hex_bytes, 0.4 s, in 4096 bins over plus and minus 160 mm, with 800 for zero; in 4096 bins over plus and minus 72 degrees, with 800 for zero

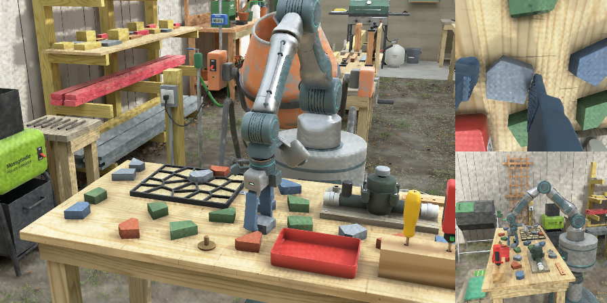R 96 596 1217, 7 99 12, 54 -14 83, 67. Base. Camera 625, 0 33 95, 100 1 0

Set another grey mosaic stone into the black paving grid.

7FF7F980B7FD7FF8007DB800800800
